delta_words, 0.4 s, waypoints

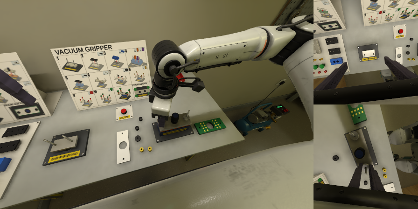R 23 372 215, 0 100 0, -23 0 -97, 23. L -401 204 164, 0 100 0, 97 0 24, 128. Base. Head -14 51. Camera 1287, 0 78 63, 100 0 0

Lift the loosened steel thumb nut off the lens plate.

R up 45 cw 22 close 23 L right 0 B500500500 E500499
